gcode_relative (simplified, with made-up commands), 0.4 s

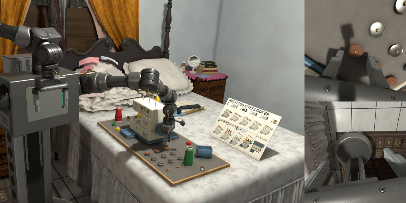R 371 -110 1119, 0 0 -100, 0 -100 0, 110. L 400 615 755, 0 0 -100, 31 -95 0, 47. Base. Camera 1430 -672 1529, -64 70 -30, 72 69 7

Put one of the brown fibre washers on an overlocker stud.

T2 G91 G1 X-0.6 Y-1.0 Z-28.6 A-0.5 B0.1 C-0.2 S46.8
